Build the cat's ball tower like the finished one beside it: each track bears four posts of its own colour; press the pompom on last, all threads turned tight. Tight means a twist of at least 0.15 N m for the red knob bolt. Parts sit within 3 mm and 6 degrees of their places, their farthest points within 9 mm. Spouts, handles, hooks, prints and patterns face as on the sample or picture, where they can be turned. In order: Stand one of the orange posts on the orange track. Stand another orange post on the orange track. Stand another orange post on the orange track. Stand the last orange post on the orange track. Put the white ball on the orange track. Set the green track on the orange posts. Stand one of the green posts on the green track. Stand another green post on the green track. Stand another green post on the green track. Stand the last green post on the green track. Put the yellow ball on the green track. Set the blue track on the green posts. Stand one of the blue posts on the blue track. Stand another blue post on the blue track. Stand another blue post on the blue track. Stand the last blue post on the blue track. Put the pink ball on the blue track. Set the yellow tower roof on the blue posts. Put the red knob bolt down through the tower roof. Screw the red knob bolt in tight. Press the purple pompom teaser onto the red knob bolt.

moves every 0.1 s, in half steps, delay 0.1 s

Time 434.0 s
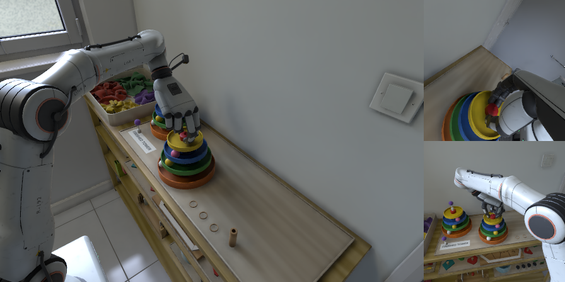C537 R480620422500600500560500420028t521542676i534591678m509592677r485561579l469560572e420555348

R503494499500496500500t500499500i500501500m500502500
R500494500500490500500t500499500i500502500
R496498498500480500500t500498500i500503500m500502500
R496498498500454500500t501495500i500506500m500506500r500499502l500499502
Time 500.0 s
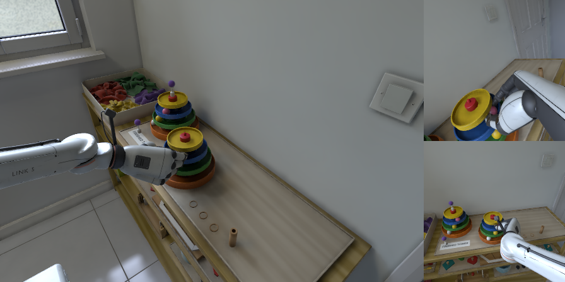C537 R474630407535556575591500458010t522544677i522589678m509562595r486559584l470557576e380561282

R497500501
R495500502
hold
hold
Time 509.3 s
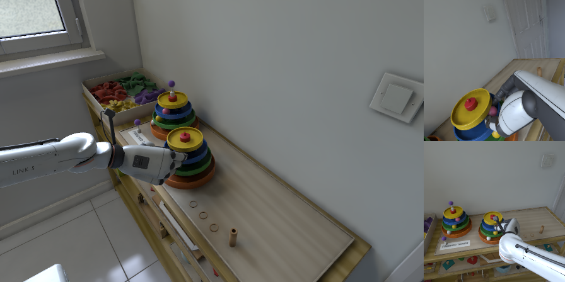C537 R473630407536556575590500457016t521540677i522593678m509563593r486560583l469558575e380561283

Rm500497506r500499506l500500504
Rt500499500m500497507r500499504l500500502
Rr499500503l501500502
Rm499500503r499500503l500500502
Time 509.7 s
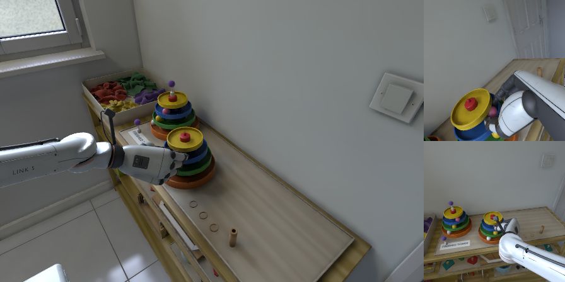C537 R473630407536556575590500457018t522538676i522595678m510560601r486557591l469557581e380561283

Rt499498500m499501502r500500502l500500502
Rm500501502
Rm500501502l501499501
Rm500501502l501499501
Rm500501502l501499501
R498498495t499500501m500501501
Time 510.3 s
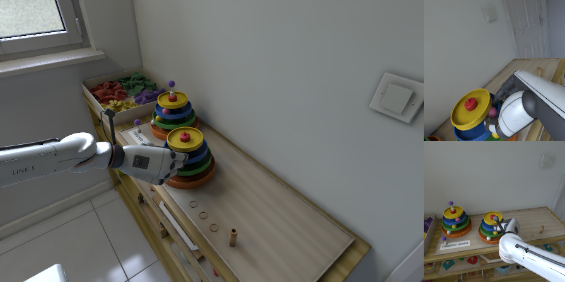C537 R473630407536556575590500457020t522537676i522595678m509561604r486557594l470556584e380561283

R498494492
R495492488
R494490486
R492486482
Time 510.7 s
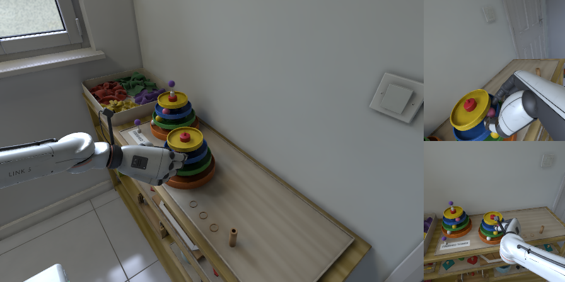C537 R472629405536556575590500457020t521537677i522595678m509561605r486557594l470556584e379561280

R491484479t500501499
R493488483
R495490488
hold
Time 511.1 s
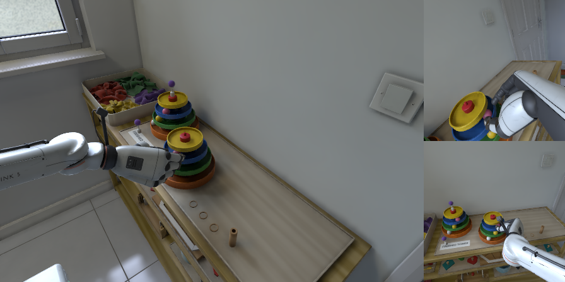C537 R471626402536556575590500457019t521538676i522595678m509561605r486557594l470556584e378562276

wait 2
R501498498
R501498498
R502500501
R504502505
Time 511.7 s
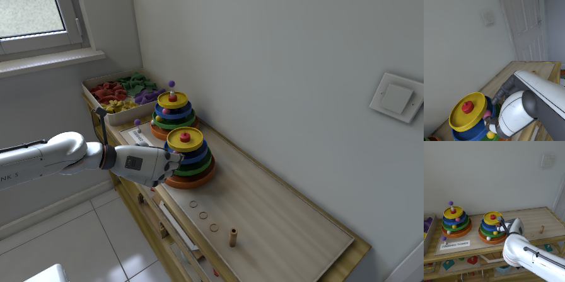C537 R471626401536556575590500457019t521538676i522595678m509561605r486557594l470556584e377562275

R505504507
R504506509
R505508512
R507510513
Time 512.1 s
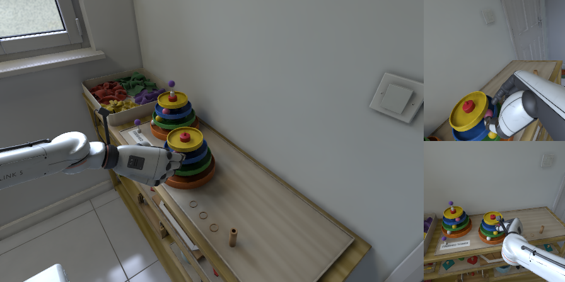C537 R472628404536556575590500457019t521538676i522595678m509561605r486557594l470556584e379562278

R507510513
R505508512
R504506509
R503504506
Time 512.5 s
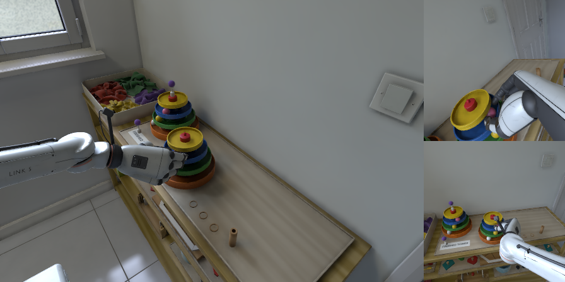C537 R473629406536556575590500457019t521538676i522595678m509561605r486557594l470556584e380561281

R504502502
hold
hold
hold
R501500498500498500500
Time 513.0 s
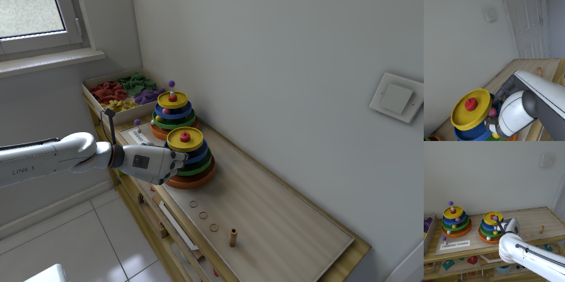C537 R473630407536556575590500457019t521538676i522595678m509561605r486557594l470556584e380561282

R504500497500494500500
R505500496500494500500
R505498496500494500500t500501500
hold
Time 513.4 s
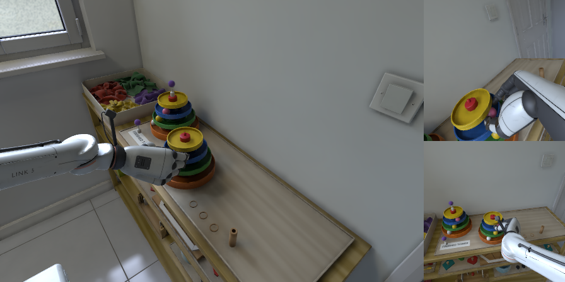C537 R474630407533556576592500460019t521538676i522595678m509561605r486557594l470556584e380561282

R502498496500496500500
R501500498
R504498497500498500500
hold
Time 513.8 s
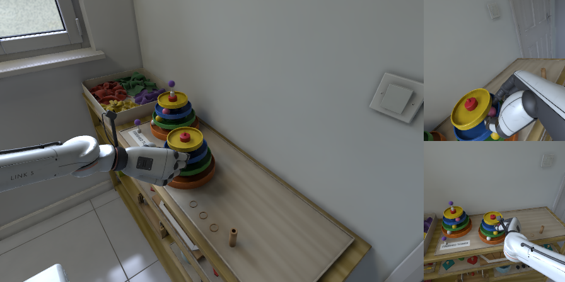C537 R474630406531556577593500463018t522539676i522595678m509561605r486557594l470556584e379561281

R501498498501498498500t500499500
hold
hold
R500500500500504500500
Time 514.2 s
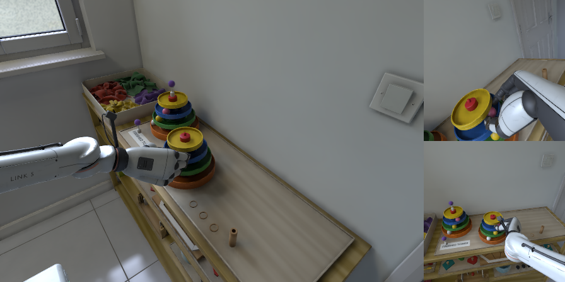C537 R474630406530556577593500463019t522538676i522595678m509561605r486557594l470556584e379561281

R498500504500506500500
hold
R499500502500502500500
hold
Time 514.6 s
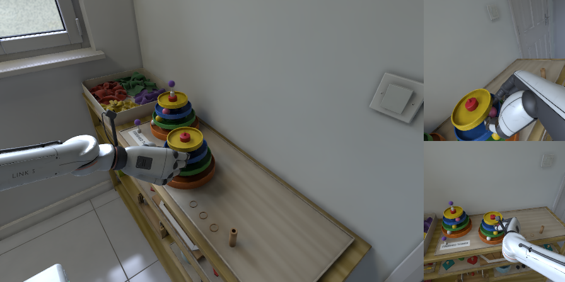C537 R474630407533556576592500461019t522538676i522595678m509561605r486557594l470556584e380561282

hold
Rt500502500i500496499
Rt500504500i500494499
Rt500504500i500495500
Rt500504500i500497500
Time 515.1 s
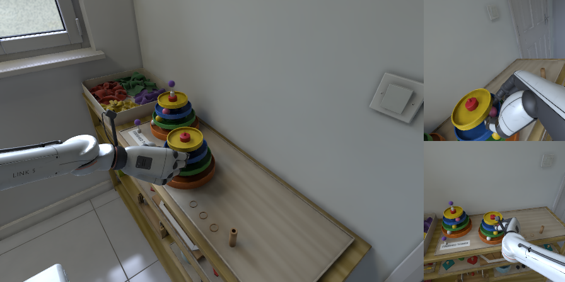C537 R474630407533556576592500461014t522541676i522591678m509561605r486557594l470556584e380561282

Rt500503500i500496500
Rt500504500i500495500
Rt500501500i500498500
Rt500505498i500496498m500500498r500500498l500500498
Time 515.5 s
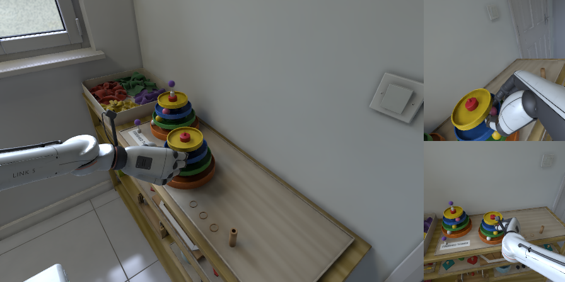C537 R474630407533556576592500461011t522543677i522589678m509561605r486557594l470556584e380561282

Rt500509497i501492497m500499495r500500496l501500496
Rm500500495r500500496l501501496
Rt501509498i501492498m500500495r500500496l501501496
Rm500500495r500500496l501501497
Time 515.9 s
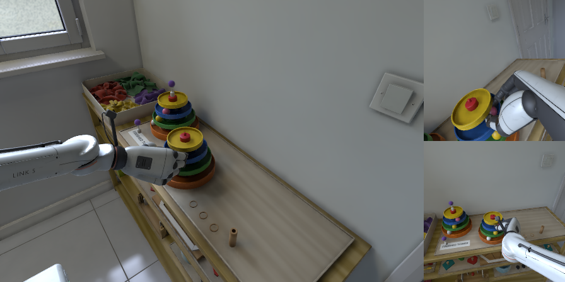C537 R474630407533556576592500461010t521544676i522588678m509561600r486557590l470556580e380561282

Rm500500496r500500496l500501497
Rm500500496r500501496l500501497
Rm500500496r500501496l500501497
R499498497m500500496r499501496l500501497
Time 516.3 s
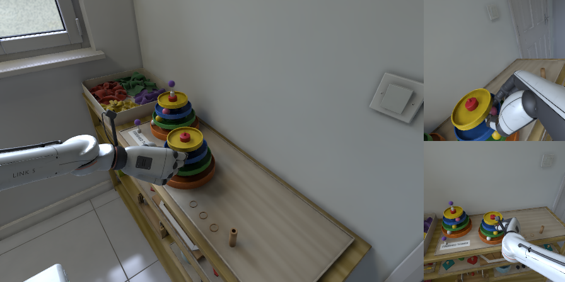C537 R474630407533556576592500461010t521544676i522588678m510562595r486557585l470558576e380561282

R498498495m500501496r499501497l500501497
R497500494500502500500
Rm500502498r500502498l500501499
R498498499500502500500t501507498i501493498
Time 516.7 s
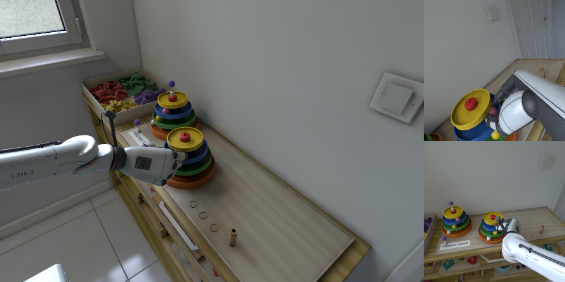C537 R474630406534556576592500460010t522544676i522588678m510563590r486558581l469559573e380561281

Rt500505499i501495499r500502499
Rt500503499i500497499m499500501r499501501l501499501
R501500498m499499503r500500502l501499502
Rm500499504r500499503l501499503
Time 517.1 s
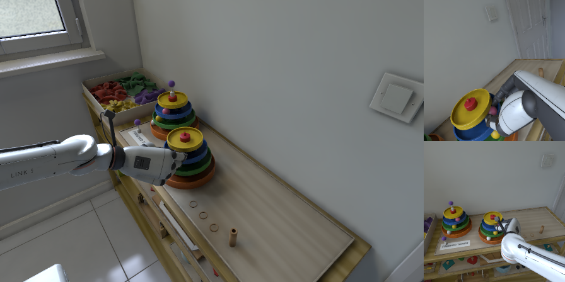C537 R474630406534556576591500459011t522543676i522588678m509564590r486560581l469559573e380561282

hold
hold
R502500496t500503500m500500502r500500501l500499501
hold
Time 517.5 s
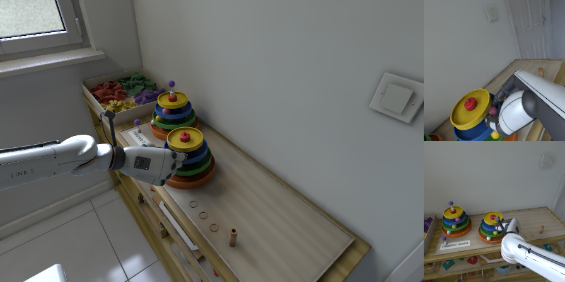C537 R474630406534556576591500459011t522543676i522588678m510563593r486559584l469558576e380561282

hold
hold
Rl501500501
Ri500497499m499500501r500500501
Rm499500502
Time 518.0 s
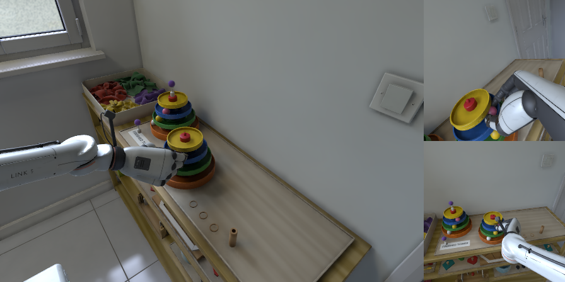C537 R474630406534556576591500459011t522543677i522588678m509562595r486559585l470557577e380561281

hold
hold
Rt500501500i500499500
Rt500499500i500499500m500500499
Ri500501500
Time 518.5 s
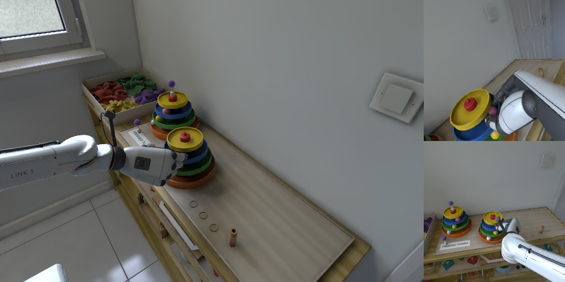C537 R474630406534556576591500459012t522542677i522589678m509562596r486559585l470557577e380561281

Rt500498500i500502500
Rt500498500i500503500
Rt500497500i500503500
R500498500
